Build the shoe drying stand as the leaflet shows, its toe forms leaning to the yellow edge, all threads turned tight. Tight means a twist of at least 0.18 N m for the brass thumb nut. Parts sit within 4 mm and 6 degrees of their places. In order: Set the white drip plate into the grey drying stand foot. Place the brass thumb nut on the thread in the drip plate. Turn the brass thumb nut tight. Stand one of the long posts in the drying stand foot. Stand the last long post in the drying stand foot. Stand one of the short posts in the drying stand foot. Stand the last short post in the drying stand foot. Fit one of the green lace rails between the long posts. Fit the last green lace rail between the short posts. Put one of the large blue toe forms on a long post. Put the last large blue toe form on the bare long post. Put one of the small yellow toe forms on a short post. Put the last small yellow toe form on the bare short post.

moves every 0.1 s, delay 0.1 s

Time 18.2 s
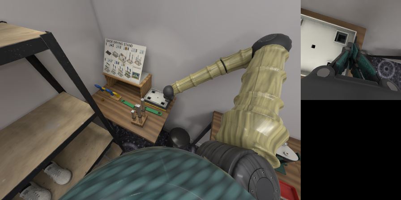C549 R542671402517586548590506457003e623545359 E475548

R502495502
R501491502
R501489502
R500490502
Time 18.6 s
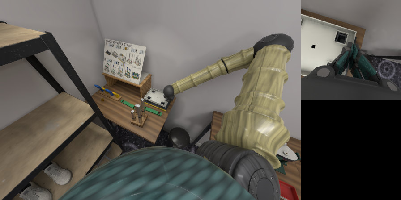C549 R542670402516586548590507457003e625545357 E475548

R500494502
hold
hold
R499498499
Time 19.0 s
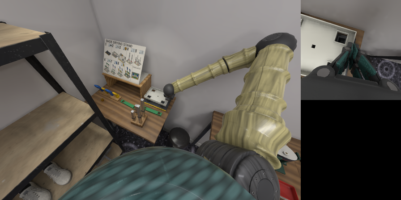C549 R542667402517586548590507457003e625544356 E475548

R499498499500500501500
hold
hold
R499500499500500500500
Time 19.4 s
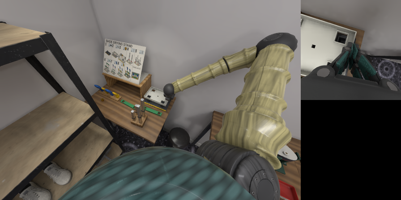C549 R542667402516586548590507457003e625544356 E475548

R499502498498499499500
R498504498497499499500
R499505499
R499505500
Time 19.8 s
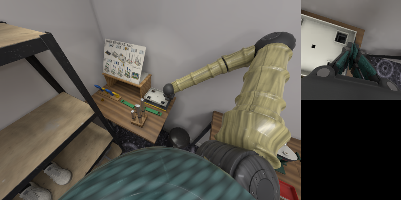C549 R541668402517587546590505457003e624543357 E475548

R499505499
R499504499
R499504499
R500505499
